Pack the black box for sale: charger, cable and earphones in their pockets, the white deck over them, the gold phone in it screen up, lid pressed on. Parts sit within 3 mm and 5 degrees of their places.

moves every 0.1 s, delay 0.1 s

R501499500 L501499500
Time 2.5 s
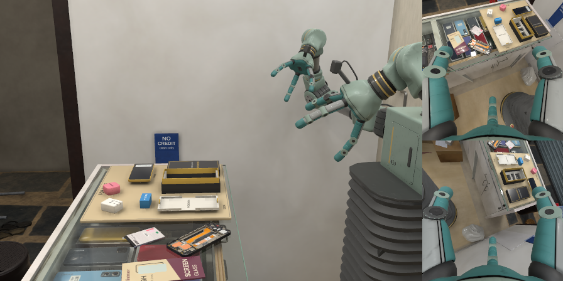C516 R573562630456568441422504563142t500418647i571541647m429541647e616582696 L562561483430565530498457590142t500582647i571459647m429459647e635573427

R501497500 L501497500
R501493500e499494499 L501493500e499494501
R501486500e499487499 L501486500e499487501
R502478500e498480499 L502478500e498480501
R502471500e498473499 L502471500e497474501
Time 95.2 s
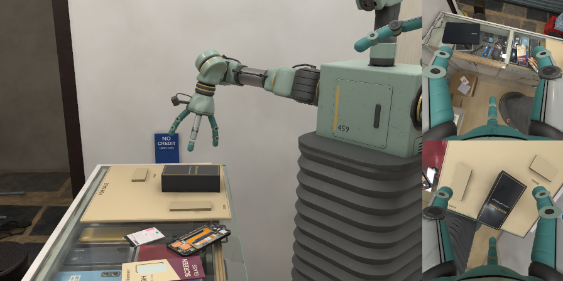C516 R487592563476597496503505600142t500418646i571541647m429541646e511548634 L571519401425565484447457573142t500582647i571459647m429459647e662531397

hold
R501499501
done
